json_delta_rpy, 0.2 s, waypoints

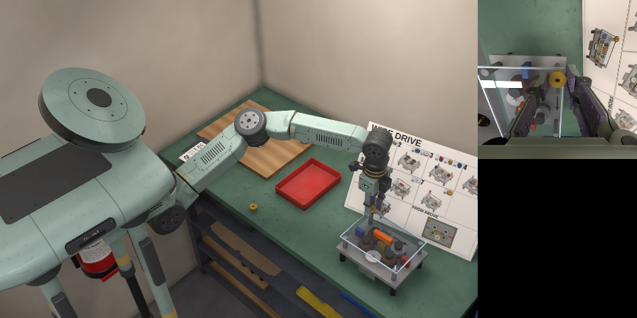R 732 -360 138, 0 0 -100, 100 9 0, 26. Camera -169 -1031 1335, 42 62 -66, 77 -63 -10

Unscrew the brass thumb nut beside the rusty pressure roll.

{"arm": {"position": {"x": 0.2, "y": 0.4, "z": -0.3}, "rotation": {"roll": 0.0, "pitch": 0.0, "yaw": -2.5}, "grip": 0.30}}
